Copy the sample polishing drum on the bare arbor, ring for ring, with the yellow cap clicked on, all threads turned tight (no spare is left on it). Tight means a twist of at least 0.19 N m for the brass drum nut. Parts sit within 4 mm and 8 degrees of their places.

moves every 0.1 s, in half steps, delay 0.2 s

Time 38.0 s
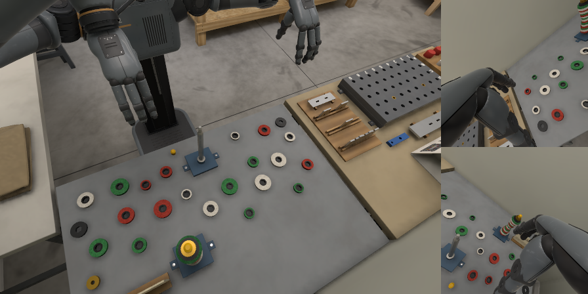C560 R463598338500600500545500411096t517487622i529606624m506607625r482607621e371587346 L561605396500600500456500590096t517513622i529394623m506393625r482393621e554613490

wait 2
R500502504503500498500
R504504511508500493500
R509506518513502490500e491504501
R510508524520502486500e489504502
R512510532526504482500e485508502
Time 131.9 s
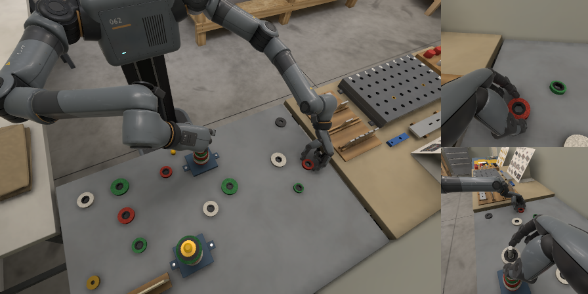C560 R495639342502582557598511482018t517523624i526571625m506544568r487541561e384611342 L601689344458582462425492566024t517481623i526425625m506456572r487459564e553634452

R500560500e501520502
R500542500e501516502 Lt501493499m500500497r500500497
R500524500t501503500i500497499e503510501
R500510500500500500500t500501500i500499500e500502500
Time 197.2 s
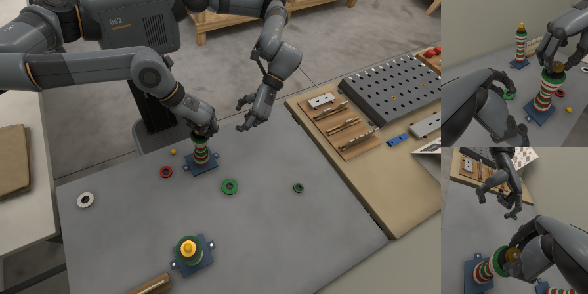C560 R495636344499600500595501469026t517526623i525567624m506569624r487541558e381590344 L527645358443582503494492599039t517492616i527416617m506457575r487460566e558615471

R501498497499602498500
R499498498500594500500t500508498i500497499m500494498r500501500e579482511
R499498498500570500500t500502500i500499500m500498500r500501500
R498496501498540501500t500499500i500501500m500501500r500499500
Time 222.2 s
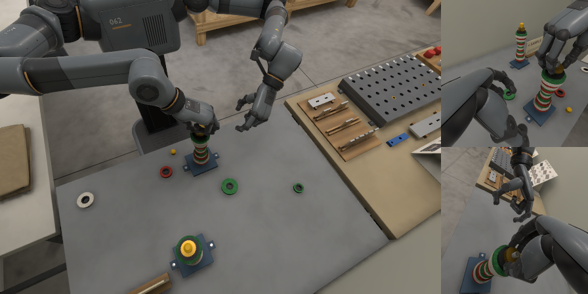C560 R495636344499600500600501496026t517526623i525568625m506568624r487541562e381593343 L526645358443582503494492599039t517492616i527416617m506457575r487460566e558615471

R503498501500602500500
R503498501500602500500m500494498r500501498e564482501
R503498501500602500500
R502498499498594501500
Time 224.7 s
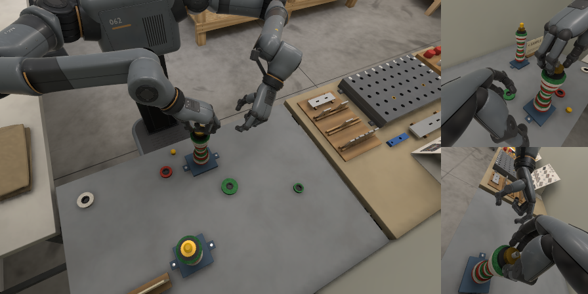C560 R495636344500600499600500509035t517521623i526573625m506573625r487541560e381593343 L526645358443582503494492599039t517492616i527416617m506457575r487460566e558615471

R499500503503400501500t500501500i500498500m500499500r500499504
R499500503503418501500t500505500i499494500m500495500e576510506
R499500503501444502500r500500501
R499498503499480503500i499494500m500495500
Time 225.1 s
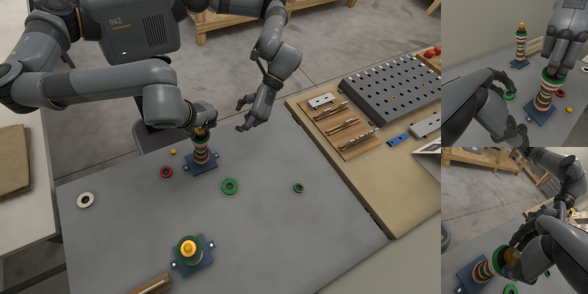C560 R494636343501600499567500574035t517521623i526573625m506573625r487540566e394600342 L526645358443582503494492599039t517492616i527416617m506457575r487460566e558615471

R499500503501514502500t500501500i500499500m500499500
R498500501501550502500t500506499i500497499m500498499r500500499
R500500500500580500500t501512497i500496498m500496498r500500497
R500500500500598500500t501514497i500494498m500494498e416470499
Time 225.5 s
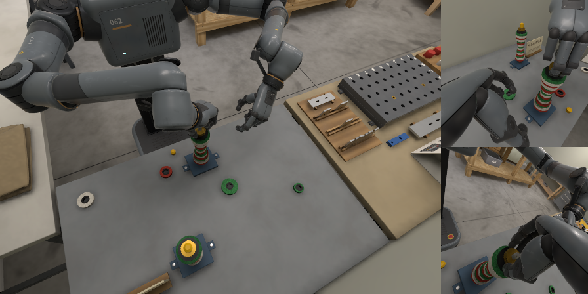C560 R495636344500600500556500583029t517523624i525568625m506569625r487540567e400600343 L527645358443582503494492599039t517492616i527416617m506457575r487460566e558615471

R499498503500602500500t502512497r500500497
R501498502499600498500t502512497i499493498m500493498r500500497
R501498502501598497500i499493499r500500497
R501498502501596497500r500500497
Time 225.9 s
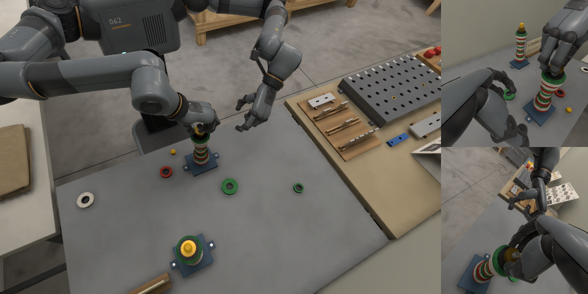C560 R495636344499600500594501535026t516526623i525568624m506569625r487540564e385595342 L526645358443582503494492599039t517492616i527416617m506457575r487460566e558615471

R501498502500596500500
R501498502500600500500r500501497e530476503
R503498501499602498500
R503498501498602501500
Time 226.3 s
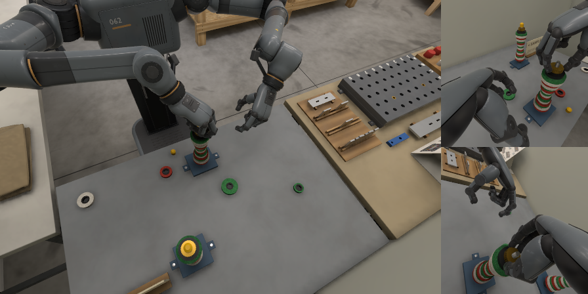C560 R495636344499600501590501456026t517526623i525568625m506569625r487540560e381588344 L526645358443582503494491599039t517492616i527416617m506457575r487460566e558615471

R500498500498602501500r500501498e584480508
R500498500498590501500t501506499i500496499m500496499r500501499
R500498500498564501500t500501500i500499500m500499500r500500501
R498498501498532501500t500499500i500501500m500501500
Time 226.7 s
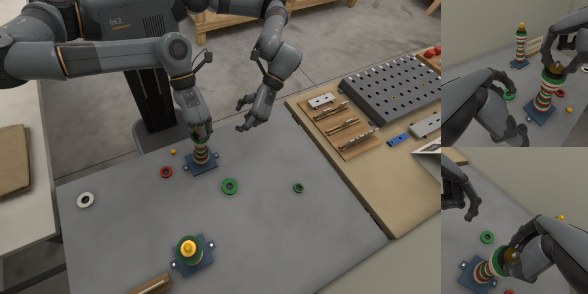C560 R495636343500600500536500407026t517526623i525567625m506569624r487542557e394584345 L526645358443582503494491599039t517492616i527416617m506457575r487460566e558615471

R498498501498496501500t500499500i500502500m500502500r500499501
R498498501501460502500t500498500i500502500m500502500
R498498501501428502500t500497500i500503500m500503500e438508491
R498500501500408500500
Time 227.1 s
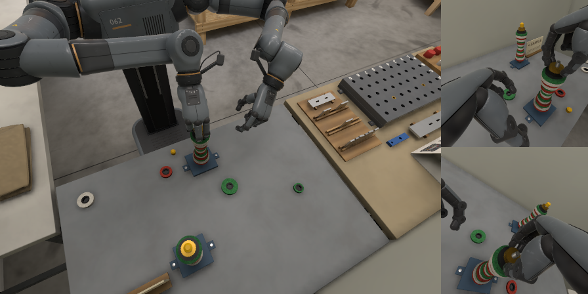C560 R496636343500600500523500403030t516524623i526569625m506571625r487541558e401584346 L527645358443582503494492599039t517492616i527416617m506457575r487460566e558615471

R497500502500400500500t500499500i500502500e422514495
R496500500500398500500t500499500i500502500r500499504
R497500499499398498500r500499506
R499500498501402497500
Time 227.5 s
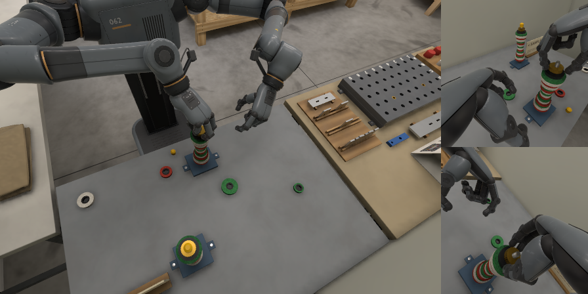C560 R495636344499600500579501439035t516521623i526572625m506573625r487541558e387586344 L526645358443582503494492599039t517492616i527416617m506457575r487460566e558615471

R499500498502404499500r500500505
R499500498500404500500e520540490
R499500498500402500500
R499502498503398501500
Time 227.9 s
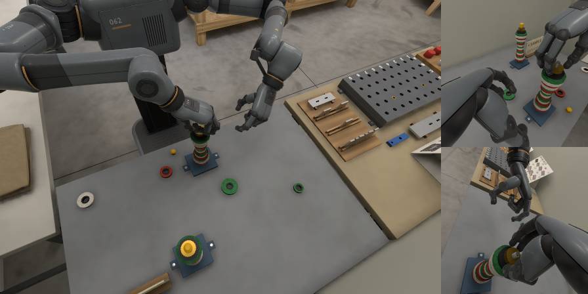C560 R495636344500600499600500508036t516521623i526573625m506573625r487540565e380590344 L526645358443582503494492599039t517492616i527416617m506457575r487460566e558615471

R497500499503398501500
R498500501501406502500t501503501i500495500m500496500
R499500503501428502500t501505501i499493500m500494500
R499500503501454502500t500505500
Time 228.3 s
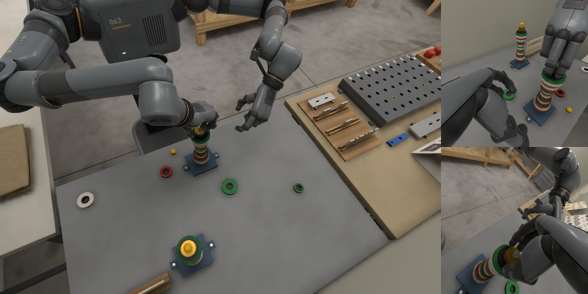C560 R494636343501600499569500573036t516521623i526573625m506573625r487540566e392600342 L526645358443582503494491599039t517492616i527416617m506457575r487460566e558615471

R498500501501478502500t500503500i500496500m500495500
Rt500506499i500497499m500498499
Rt500511497i500495498m500496498r500500498
Rr500500497
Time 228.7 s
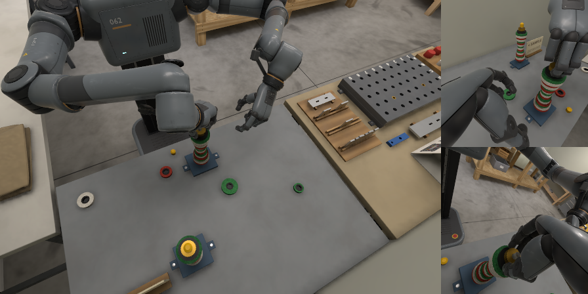C560 R494636344501600500545500589028t517523624i525568625m506569625r487540566e402602343 L527645358443582503494492599039t517492616i527416617m506457575r487460566e558615471

hold
Rm500495498r500500497
R499498503500510500500r500500497
R499498503500526500500
R500498500500552500500r500500497
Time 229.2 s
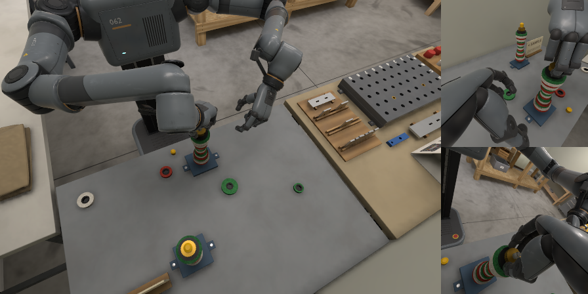C560 R494636343500600500545500589026t517525623i525567624m506569625r487540563e403602343 L526645358443582503494492599039t517492616i527416617m506457575r487460566e558615471

R500498500500580500500t501511498e422480495
R500498500499598498500r500501497
R502496499499602498500t502512497i500495499m500494498
R502496499499598498500t502512497i500494499m500493498
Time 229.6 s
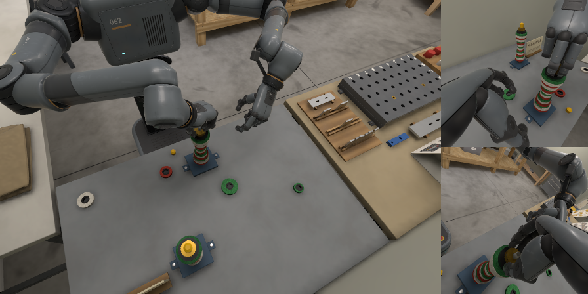C560 R494636344500600500574500567026t516525623i525567624m506569624r487540560e392600342 L526645358443582503494492599039t517492616i527416617m506457575r487460566e558615471

R502498499499596498500r500501499
R502496499501588497500
R502496499501568497500r500501499e498480504
R500498496500544500500
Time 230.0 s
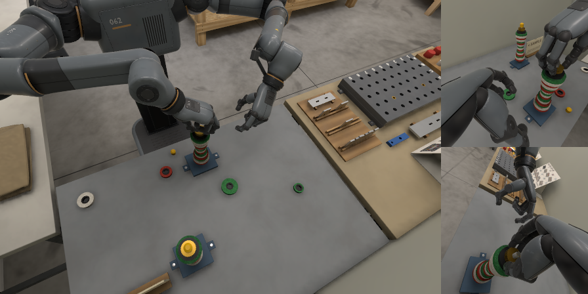C560 R495637344499600499600501508026t517526623i525567625m506569625r487541558e381593343 L526645358443582503494492599039t517492616i527416617m506457575r487460566e558615471

R500498496500522500500
hold
hold
hold
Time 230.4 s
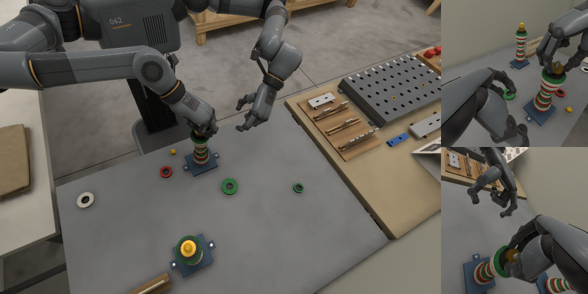C560 R495636344500600500594500466025t516526623i525566625m506570625r487542557e381590344 L527645359443582503494492599039t517492616i527416617m506457575r487460566e558615471

Rt504517496i499493498m500489496
Rt505528491i499487496m500484494r500500501
R497498495500506500500t506531488i499485495m500482492r500501500
R497498495500520500500t506532488i499484495m500481492
R499500494501542502500
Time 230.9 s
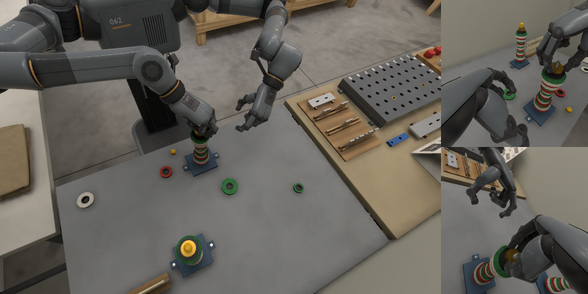C560 R495636344501600500593499464024t516527623i525566624m506569625r487542557e381590344 L526645358443582503494492599039t517492616i527416617m506457575r487460566e558615471

R499502494501572502500e538484501
R499502494501598502500t507532488
R499504494501608502500
R498504497499602503500e585484509
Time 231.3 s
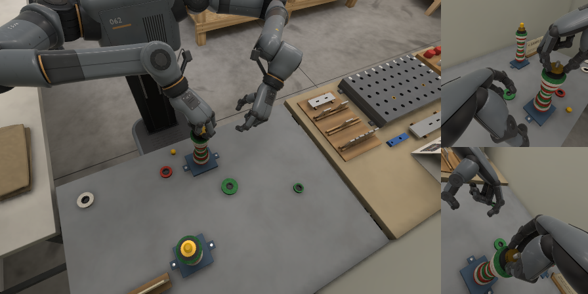C560 R496636344500600500579500439024t514527623i525565624m506570625r486543557e385589344 L527645358443582503494492599039t517492616i527416617m506457575r487460566e558615471

R495504496499576503500t512533488
R491504496499544503500t505521493i499492497m500487495
R484502496501504502500t496502499i500502500m500496499 L492496498
R480500498501468502500t493490502i501506502m500501501
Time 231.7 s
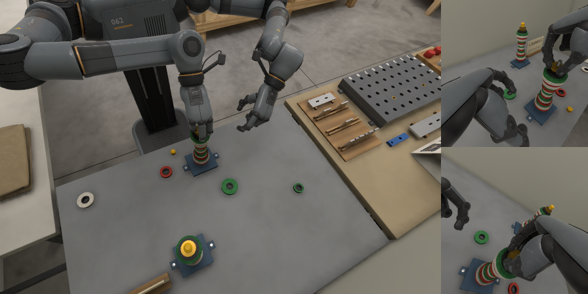C560 R498637344500600500519500402015t521532622i525559623m506570624r486543557e401586345 L528645359442582503494492599039t517492616i527416617m506457575r487460566e558615471

R481500500501432502500t493490502i501507502e431504490 L490496499
R483500499501406502500t494492501i500505501m500502500
R487498498500394500500t495497500i500503500m500502500
R495498499500400500500t496498499m500502499 L502500499
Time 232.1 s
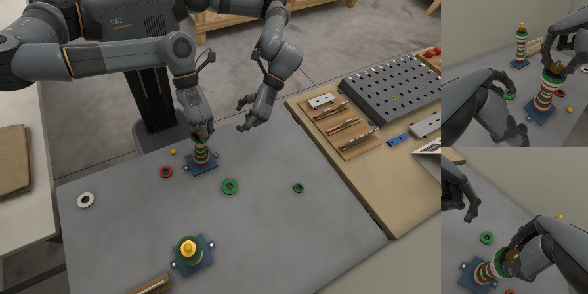C560 R496636344499600500549500413027t518525624i525566625m506571625r486543557e396586344 L527645358443582503494492599039t517492616i527416617m506457575r487460566e558615471

R498498501502424499500m500501500
R502498503501452497500t499500500i500497499m500499500e478502502 L502500503
R503498505501476497500m500497500 L500500504
Ri500497499
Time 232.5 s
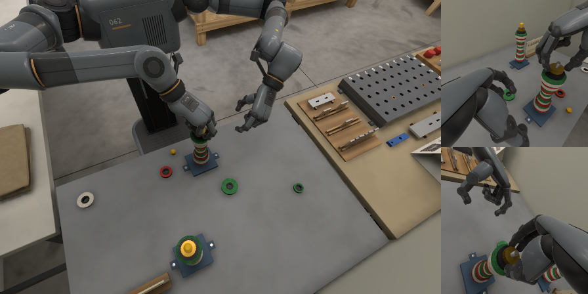C560 R495636343500600500591500458032t514523623i526570625m506573625r486543557e382590344 L526645358443582504494491599039t517492616i527416617m506457575r487460566e558615470

Ri500497499
R499500498t503504500i500500501m500496500r500497510
Rt503500500i500501500m500495500
Ri500502500m500495500
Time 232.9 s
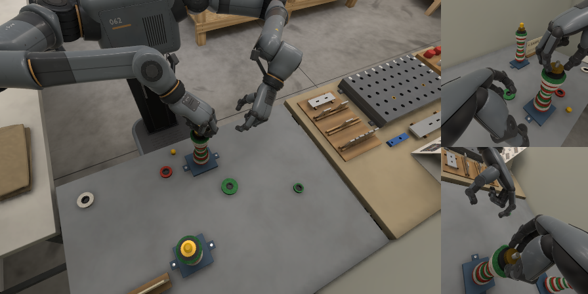C560 R495636344500600500594500465030t514523623i525568624m506571625r486543557e381589344 L526645358443582503494492599039t517492616i527416617m506457575r487460566e558615471

R497500499t501509498i500496499m500496498r500500502 L499500498
Rt502523494i499490498m500491496r500500498
R498500501t502525493i499489497m500490495r500500497
R500500500500504500500t501521494i499491498m500490496r500500497 L498498501
